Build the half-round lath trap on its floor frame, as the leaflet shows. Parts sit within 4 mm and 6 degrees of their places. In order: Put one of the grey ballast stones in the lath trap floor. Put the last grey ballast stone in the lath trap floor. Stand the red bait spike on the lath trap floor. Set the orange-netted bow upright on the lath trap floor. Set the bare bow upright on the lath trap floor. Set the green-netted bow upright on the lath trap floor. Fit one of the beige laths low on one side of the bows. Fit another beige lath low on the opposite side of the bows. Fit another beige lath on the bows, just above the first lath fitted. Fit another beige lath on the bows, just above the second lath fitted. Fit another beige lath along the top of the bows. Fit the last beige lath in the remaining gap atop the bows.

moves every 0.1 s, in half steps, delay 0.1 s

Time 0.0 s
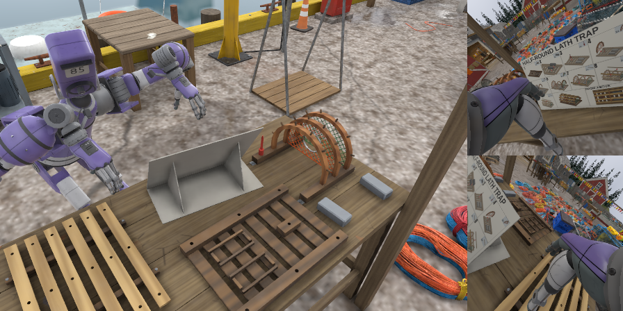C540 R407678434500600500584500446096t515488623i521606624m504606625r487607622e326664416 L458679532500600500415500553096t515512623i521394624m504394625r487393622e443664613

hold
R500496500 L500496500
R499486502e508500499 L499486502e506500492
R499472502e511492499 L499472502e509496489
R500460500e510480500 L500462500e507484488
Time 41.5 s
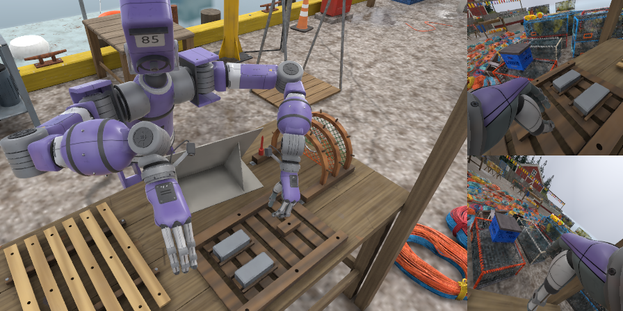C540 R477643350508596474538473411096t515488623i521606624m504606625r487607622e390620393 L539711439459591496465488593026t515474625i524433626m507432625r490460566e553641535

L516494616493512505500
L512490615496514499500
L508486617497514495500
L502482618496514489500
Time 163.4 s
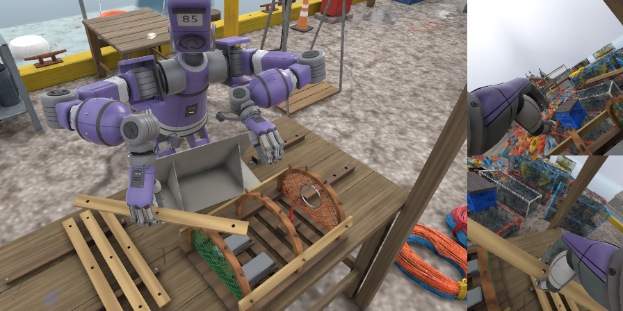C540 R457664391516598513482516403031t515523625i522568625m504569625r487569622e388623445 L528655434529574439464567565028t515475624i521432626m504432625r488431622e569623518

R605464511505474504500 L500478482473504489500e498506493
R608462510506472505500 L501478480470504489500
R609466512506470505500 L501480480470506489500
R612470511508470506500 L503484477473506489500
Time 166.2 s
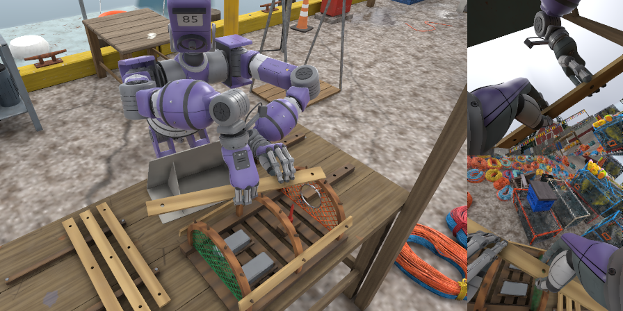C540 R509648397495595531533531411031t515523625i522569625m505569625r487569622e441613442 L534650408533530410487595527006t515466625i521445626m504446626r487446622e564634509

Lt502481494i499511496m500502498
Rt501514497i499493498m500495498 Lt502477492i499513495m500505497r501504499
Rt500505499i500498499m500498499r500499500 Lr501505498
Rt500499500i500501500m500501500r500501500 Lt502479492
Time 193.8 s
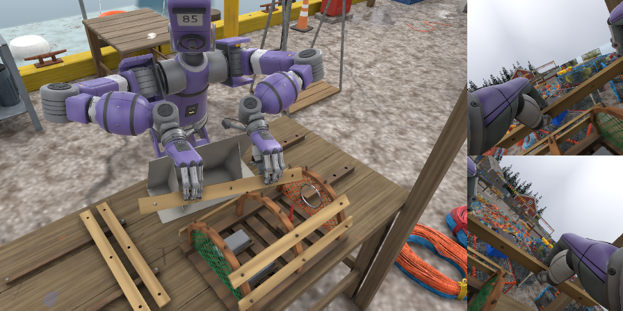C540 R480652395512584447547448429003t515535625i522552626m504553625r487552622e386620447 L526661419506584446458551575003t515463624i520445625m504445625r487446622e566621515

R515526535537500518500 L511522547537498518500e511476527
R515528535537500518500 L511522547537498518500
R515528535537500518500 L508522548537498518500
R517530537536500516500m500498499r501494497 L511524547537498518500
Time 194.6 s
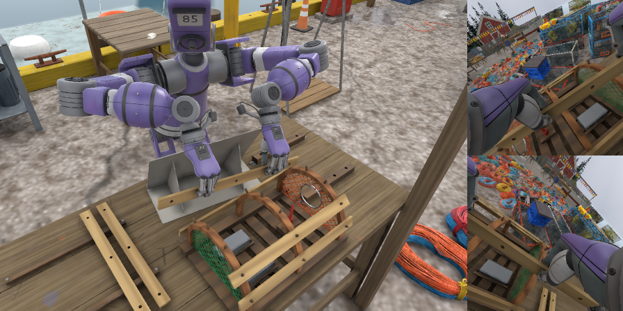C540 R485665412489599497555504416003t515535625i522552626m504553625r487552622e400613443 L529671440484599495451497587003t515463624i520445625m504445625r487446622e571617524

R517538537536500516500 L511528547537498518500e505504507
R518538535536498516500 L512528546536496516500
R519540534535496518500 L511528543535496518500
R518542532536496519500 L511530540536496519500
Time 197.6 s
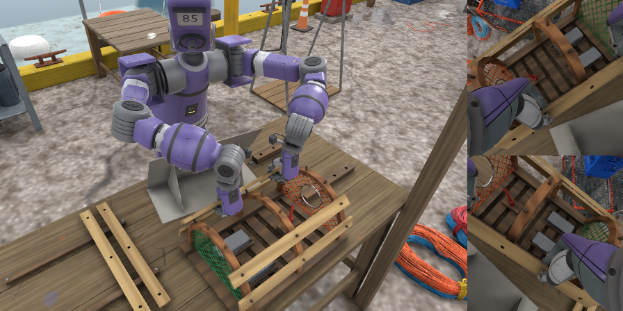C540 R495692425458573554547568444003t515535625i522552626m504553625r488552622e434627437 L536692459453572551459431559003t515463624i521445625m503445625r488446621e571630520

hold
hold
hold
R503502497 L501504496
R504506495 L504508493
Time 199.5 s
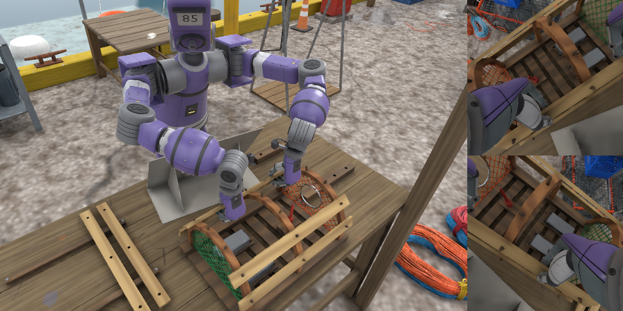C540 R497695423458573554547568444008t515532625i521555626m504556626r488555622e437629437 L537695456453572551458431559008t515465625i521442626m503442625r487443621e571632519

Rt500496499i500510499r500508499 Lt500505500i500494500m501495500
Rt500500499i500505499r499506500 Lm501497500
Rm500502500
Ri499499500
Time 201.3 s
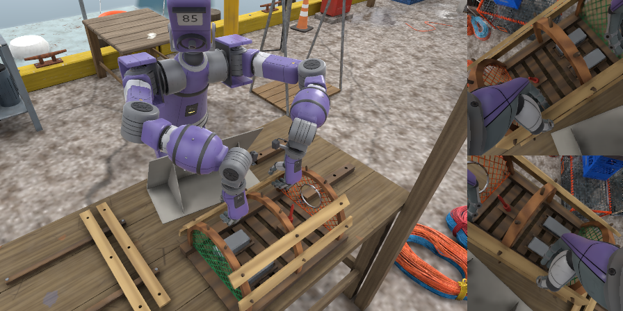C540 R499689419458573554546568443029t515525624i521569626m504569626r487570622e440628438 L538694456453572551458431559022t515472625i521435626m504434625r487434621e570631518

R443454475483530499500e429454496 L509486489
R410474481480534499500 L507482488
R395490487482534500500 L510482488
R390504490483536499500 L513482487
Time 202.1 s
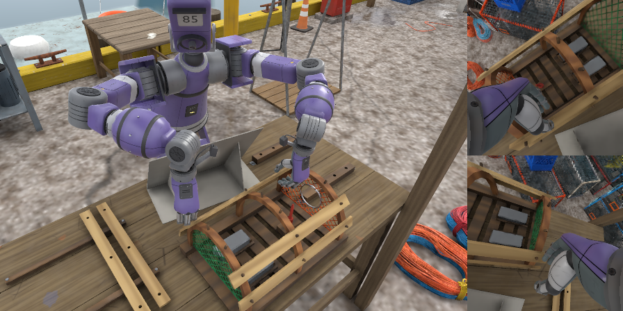C540 R468682412483587547515550414045t515517624i521577626m504577626r487577622e404619440 L542687451453572551458431559027t515474625i521432626m504432625r487431621e568629515

R400528490482534500500 L509470495
R407530491482534500500e418540531 L507466498498500499500
R409532491482536500500 L507464501498500499500
R411534489482536500500 L509462505
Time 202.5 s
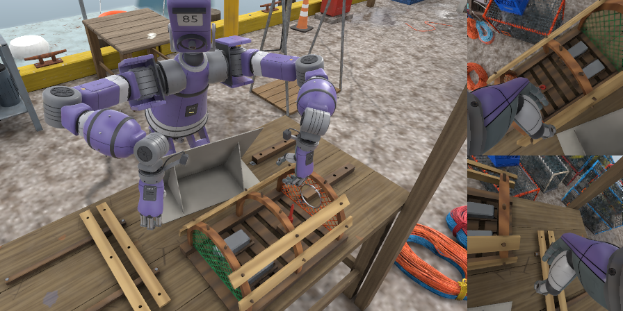C540 R448688409494592538492537408045t515517624i521577626m504577626r487577622e385624447 L544681450453573550458432560044t515482625i521423626m504423625r487423621e567626515

R416536489482536500500 L508464506498500499500
R424538489482536500500 L506464508497500497500
R428540490483534502500 L506466508
R434542490483534502500 L506468508498500499500
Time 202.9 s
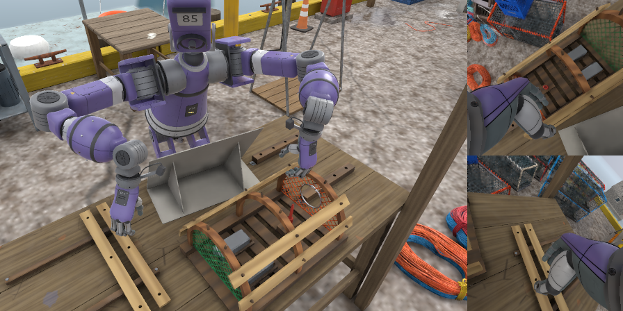C540 R432695407502596527470526408045t515517624i521577626m504577626r487577622e372632454 L546674451454574549457433561044t515483625i521423626m504423625r487423621e568622518

R436544489482536500500 L506468508498500499500
R442544489482536500500 L505472507
R451546491482534500500 L506476505
R456554490480536502500 L507478504498500499500
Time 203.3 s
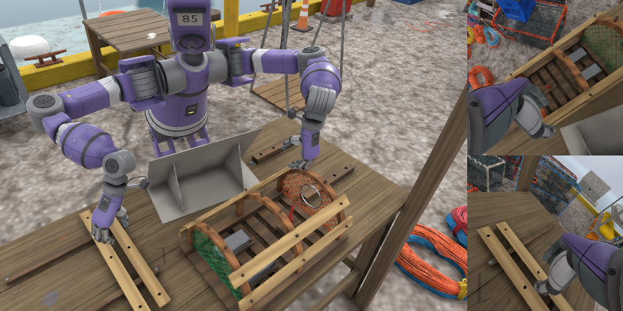C540 R417705404507599512445514417045t515517624i521577626m504577626r487577622e365637460 L547667453455575548456435562044t515483625i521423626m504423625r487423621e569620519

R464558491480536502500 L507482504
R474562494482534500500 L506486502
R484562497484528500500 L504488501
R493556499492516501500 L504490501
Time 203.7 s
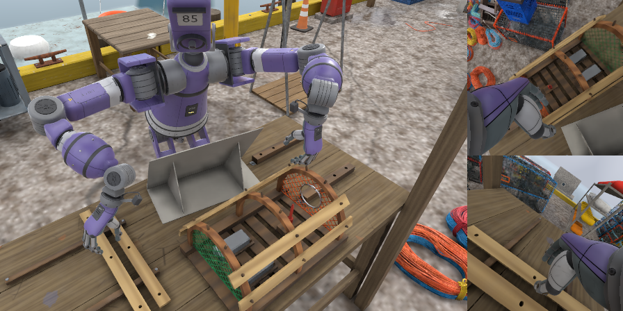C540 R410717402507600497426503433045t515517624i521577626m504577626r487577622e366640459 L548663453455576547456435562044t515483625i521423626m504423625r487423621e569618521

R497546500497506500500e512514489 L502494501
R500528500e507514495 Le497492503
L500498500
hold
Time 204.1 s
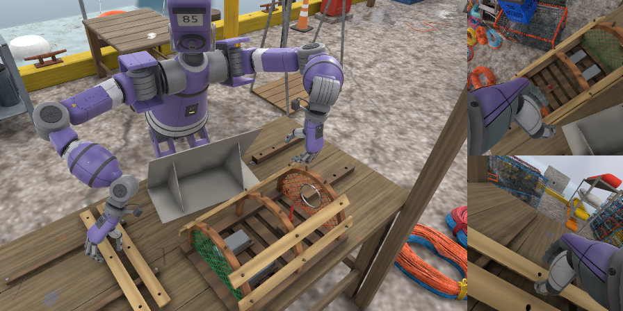C540 R409726401507599492421501438045t515517624i521577626m504577626r487577622e369643456 L549662453455576547456435562044t515483625i521423626m504423625r487423621e569617521

hold
R499510502
R499522502499498502500t500503500i500497500m500497500r500496500
R499528502t500506500i500495500m500495500r500494500
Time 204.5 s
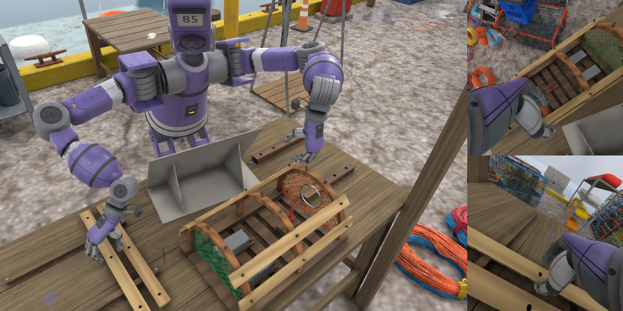C540 R409727401507599492421501438045t515517624i521577626m504577626r487577622e369643456 L549661453455576547456435562044t515483625i521423626m504423625r487423621e568617521

R500526500i500495500m500495500
R500518500t500504500i500494500m500494500r500494500
Rt500503500i500494500m500494500r500494500
Rt500498500i500499500m500494500r500499499
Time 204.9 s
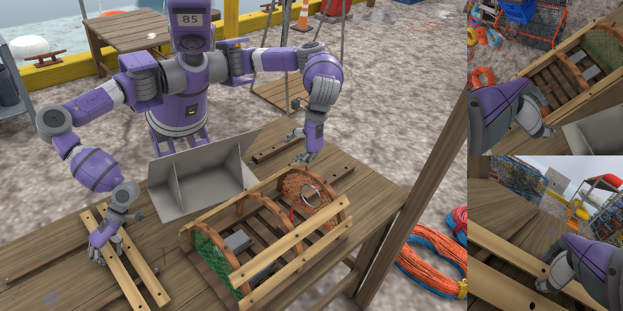C540 R409732402506599492422500438034t515522624i521571626m504571626r487571622e371644455 L549661453455576547456435562044t515483625i521423626m504423625r487423621e568617521

Rt500504499i500498499m500499499r500498499e497508503
Rt501512498i500495499
Rt501519496i500491498m500498498
Rr500498500 L500500500498500499500
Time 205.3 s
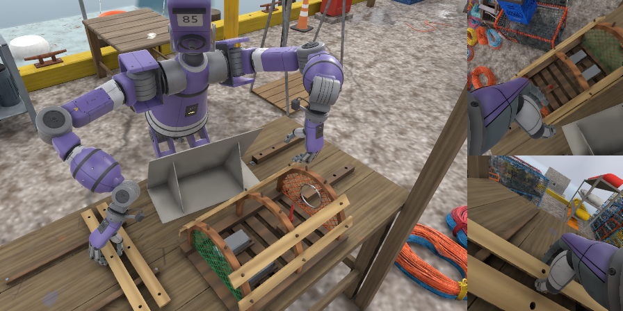C540 R409732402506599492422500438033t515521624i521569625m504569625r487569621e370645455 L549661453455576547456435562044t515483625i521423626m504423625r487423621e568617521

Rt501517496i500489497m500495499r500497499
hold
hold
R500482500t500517496
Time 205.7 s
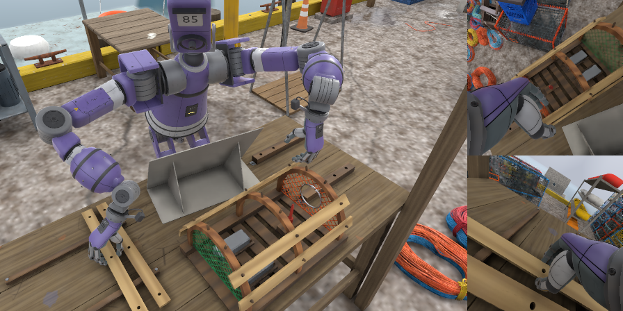C540 R408732402506599492422500438031t516523624i521569625m504569625r487568621e370645455 L549661453456576547456436563044t515483625i521423626m504423625r487423621e568617521

R500462500 L500500500498500499500
R503446500500498500500 L501498498497500497500
R503436500501496498500 L503496500497500497500
R510418498501486496500 L504494498495498496500
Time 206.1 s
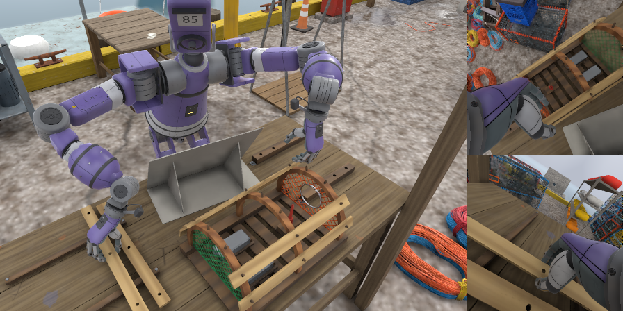C540 R408725402506599492422500437031t516523624i521569625m504569625r487568621e368644457 L549661453456577546455437563044t515483625i521423626m504423625r487423621e569616521

R517404495501478493500 L505492497494498495500
R530398491500472487500 L507490495494498495500
R544402490498470483500 L508490494494500495500
R561406488497468482500 L510490490492500494500
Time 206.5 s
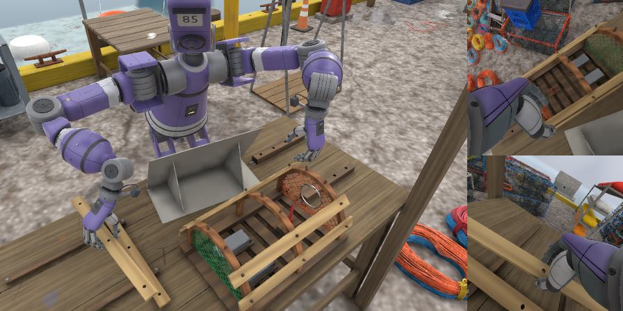C540 R412707401513599493431504427031t516523624i521569625m504569625r487568621e362641463 L550660453458580543453441565044t515483625i521423626m504423625r487423621e569615522

R574414488494468482500 L513488487491500492500
R583426490493468484500 L516486487489498491500
R590432491493468487500 L517484485489498491500
R594440492495468491500e531478466 L517484485491498492500
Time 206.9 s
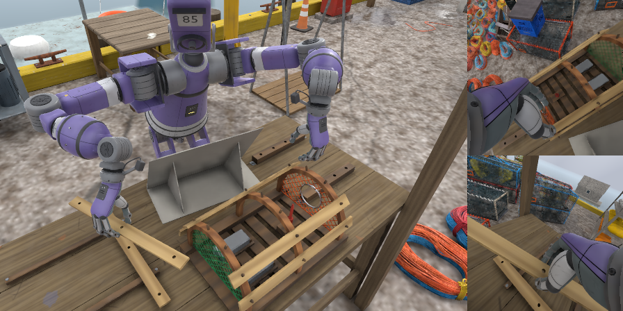C540 R427689398526596494451508413031t516523624i521569625m504569625r487568621e362639463 L553658450462585537449448568044t515483625i521423626m504423625r487423621e569614523

R600444494495468493500e540472460 L518484484491498492500e497492500
R606450496495466496500e549468455 L521486481489500491500e497494500
R605458498496466499500 L521488481489500491500e496492499
R608460498497466503500 L522482479491498492500e494492498
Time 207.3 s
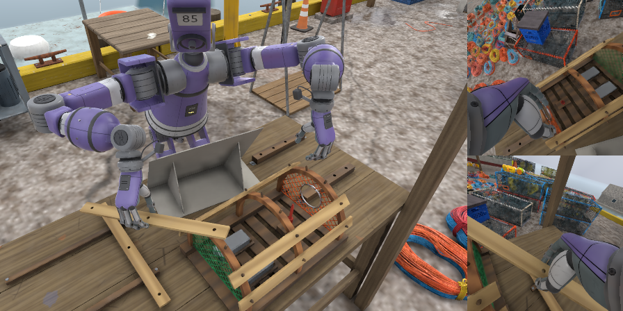C540 R448677397532595498473507404031t516523624i521569625m504569625r487568621e371634455 L557655446467589531446455571044t515483625i521423626m504423625r487423621e568613523

R610466502501466506500 L523484478492498494500e494498492
R613470504502466507500 L525488476492498494500e493500489
R614472505501466508500 L526488475491500495500e492496491
R616474507502466510500 L526490475493500496500
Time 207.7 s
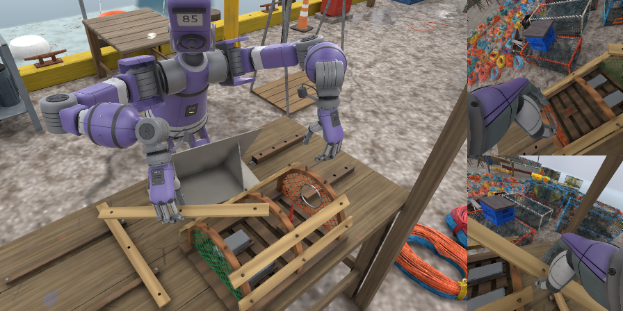C540 R471670398528596505497506400031t516523624i521569625m504569625r487568621e386627445 L562652441471593525443463573044t515483625i521423626m504423625r487423621e567612522

R617478508504468511500 L527492476494498495500
R616484509506468512500 L526494475495498496500
R616488512506468512500 L526494475494498498500
R615490514506468512500e619482494 L525500476
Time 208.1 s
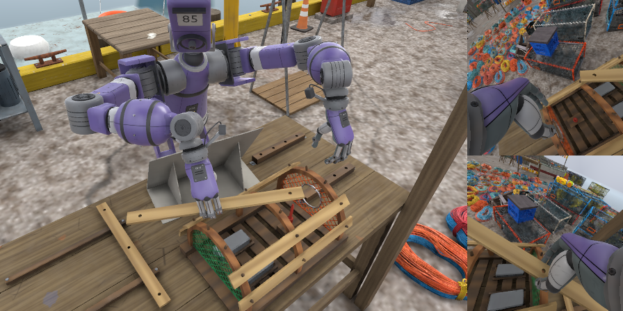C540 R495665399518597514520510403031t516523624i521569625m504569625r487568621e408622438 L568650436474594520442468575044t515483625i521423626m504423625r487423621e565611519

R614494515506468512500t499517496r501498500 L523504478496498499500
R617498518507468511500 L521506481494498498500
R617508521507470511500 L518508484
R612516521506470508500 L513514487497500497500
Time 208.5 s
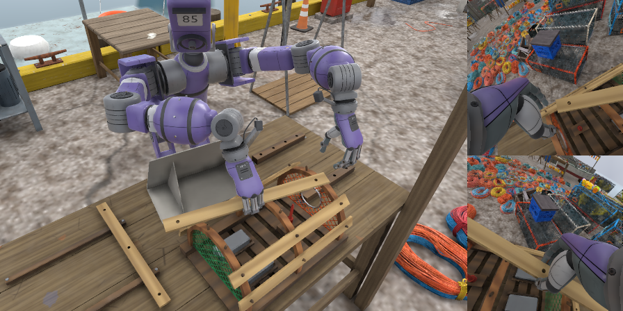C540 R518664403505598521541518411031t515523624i521568625m504569625r488569622e434621438 L572650431474595517441471575044t515483625i521423626m504423625r487423621e562613515

R602526521506470508500 L508516491497500497500
R570538518505476507500 L505516497
R540546517503482503500i499490498r500496499 L503514500496498499500
R511542509500490500500 L499510502
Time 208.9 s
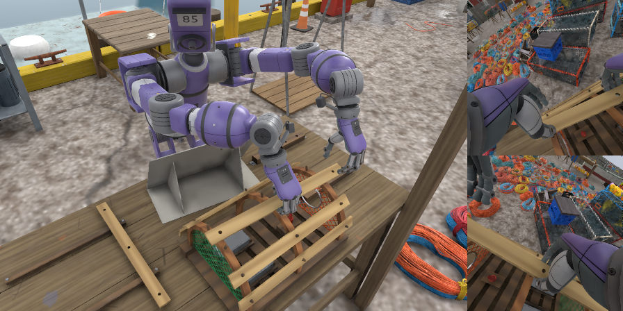C540 R538669408493596526557525422031t515523624i521568625m504569625r488569622e459626445 L575653429475596515440473575044t515483625i521423626m504423625r487423621e563615514

R499534504e492508494 L497506500
R496520502e489502494 L497504500
hold
hold
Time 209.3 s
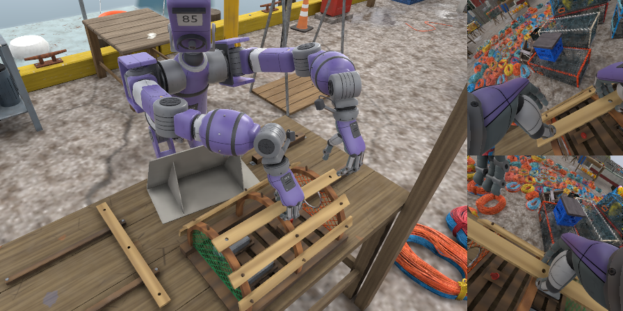C540 R539676409492596526561526425031t515523624i520569626m504569625r488568622e459628445 L574655429476596513439474575044t515483625i521423626m504423625r487423621e564616515

hold
L495520503500502500500
L489540507
L487562510500502500500
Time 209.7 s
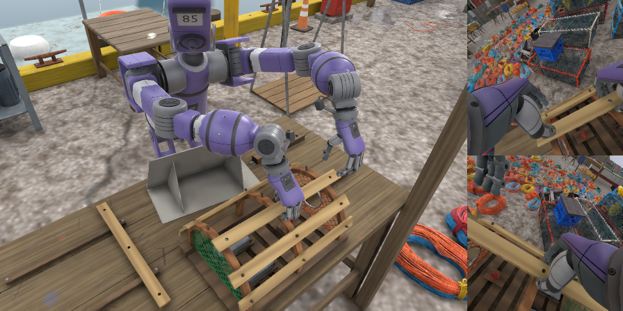C540 R539677409492596526560525425031t515523624i520569626m504569625r488568622e459629445 L574656429476596513440474576044t515483625i521423626m504423625r487423621e565616516

L486568511499502502500e522520520
L484568510499502502500
L485558509
L489548507500502500500
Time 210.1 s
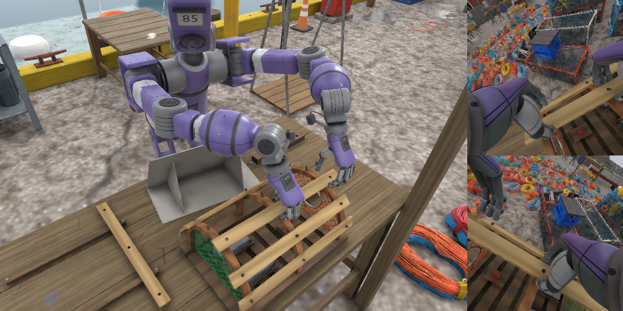C540 R540677409492596526560525425031t515523624i520569626m504569625r488568622e459629445 L571669431475596513441474577044t515483625i521423626m504423625r487423621e569620520

L491538505t500496500i500504500m500503500r500502500
L495522503t500493500i500506500m500505500r500505500
L499512502i500506500m500505500
Lt500495500i500506500m500505500r500505500
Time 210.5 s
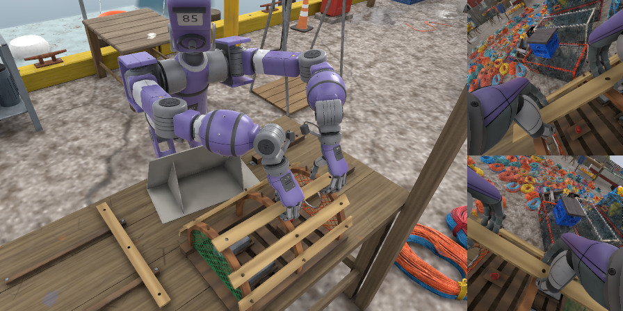C540 R539677409492596526560525425031t515523624i520569626m504569625r488568622e459629445 L569677433476596514442474577038t515479625i521427626m504426625r487425621e571624521

Lt500501500i500501500m500505500r500505500
Lt500499500i500502500m500501500r500505500
Lt501494499i500504499r500506500
Lt501488497i500506498m500500499r501500500
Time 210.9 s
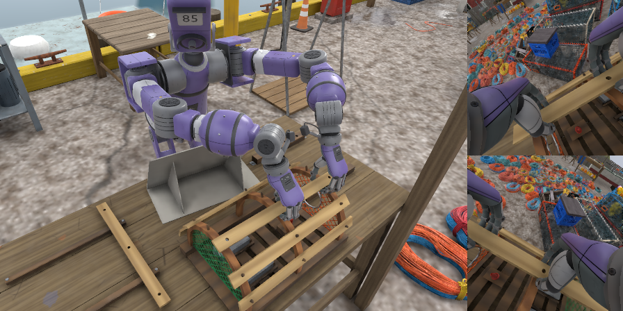C540 R539677409492596526560525425031t515523624i520568626m504569625r488568622e459629445 L569678433476596513442474577034t515479625i521429626m504430626r487431621e571624521

Lt501485497i500507498m500502499r500501500
hold
Lt501488498
hold
Rt501517496m501496499 Lr501503499
R500500500
R498508499504498498500 L497506500501498498500
R500516497 L496510502504496498500
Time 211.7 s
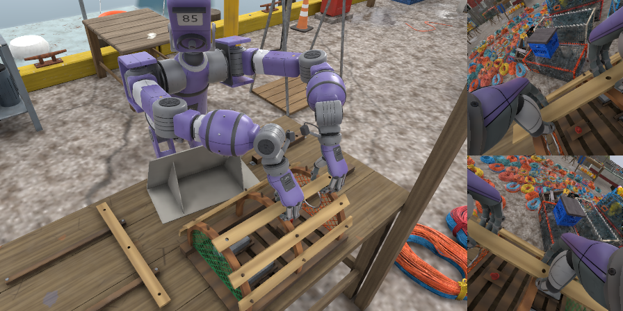C540 R539677409492596526561525425031t515523624i520569626m504569625r488568622e459629445 L569678433476596513442474577032t515477625i521430625m504430625r488430622e571624521

R500514497504498498500 L494510501
R500506500 L497506500
R499506502 L497508503
R499510504 L497510503
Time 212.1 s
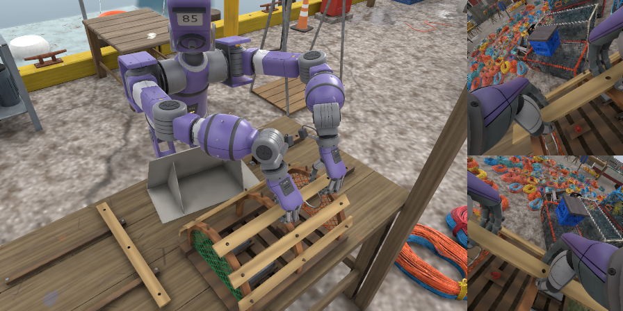C540 R539679409493596529562527426031t515523624i520568626m504569625r488568622e459630444 L568680433476596515440474576032t515477625i521430625m504430625r488430622e570625520

R499512504 L497512503
R499510502 L499512502
R499506502
hold
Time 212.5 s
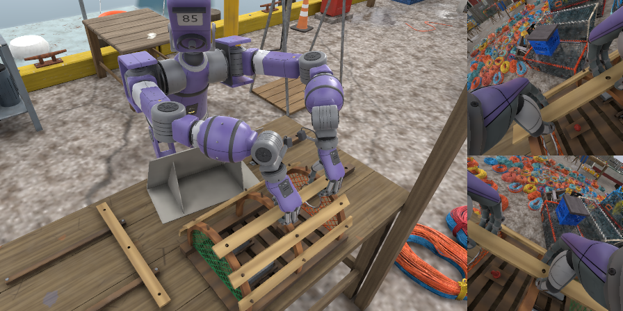C540 R539681410493596529562527426031t515523624i520568626m504569625r488568622e458632444 L568682433476596515440473576032t515477625i521430625m504430625r488430622e571626521

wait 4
R502500501
hold
hold
hold
R500504503 L497504500
R500508503t502518496m500497499 L496508502
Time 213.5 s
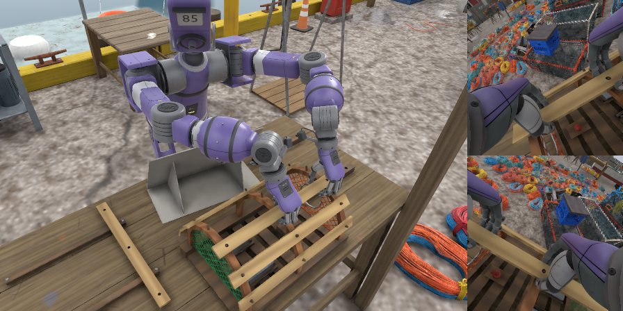C540 R539682410493596528562527426031t515523624i520568626m504569625r488568622e458632444 L568682433476596515440474576032t515477625i521430625m504430625r488430622e571626521

R499510502 L497512503
R499508502 L499510502
R499506502 L497508500
hold
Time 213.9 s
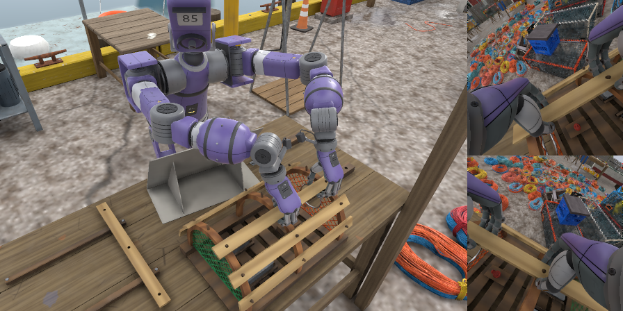C540 R539683410493596528562526426031t515523624i520568626m504569625r488568622e457632443 L568684434476596515440474576032t515477625i521430625m504430625r488430622e571626521

hold
R500496500 L501492498
R501486498 L503482497
R505478497 L504476495
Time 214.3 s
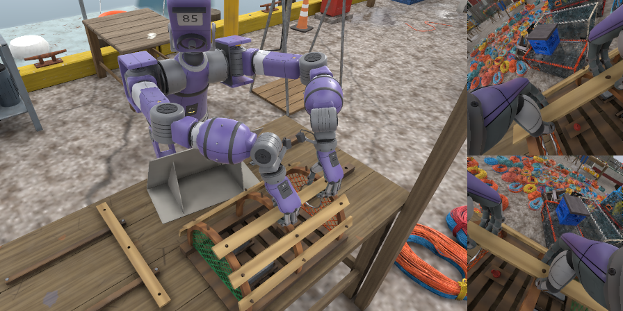C540 R539683410493596528562527426031t515523624i520569626m504569625r488568622e457632443 L568683434476596515440473576032t515477625i521430625m504430625r488430622e571627521

R505476497 L502476494
R504484498 Le495488496
L500494497
hold
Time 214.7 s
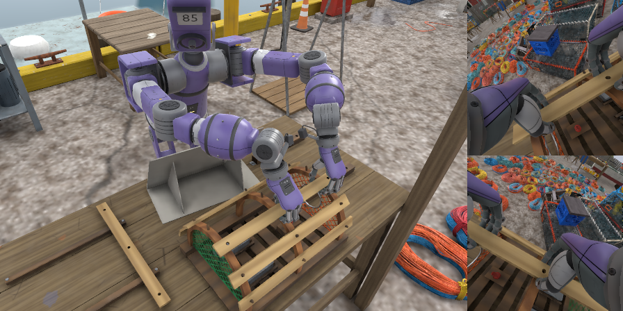C540 R539679409493596528562527426031t515523624i520569626m504569625r488568622e459631444 L568680433476596515440473576032t515477625i521430625m504430625r488430622e570625520

hold
hold
R500500500502500501500 L500500500
R500506500 L500506500502500501500
R499510502 L499510502
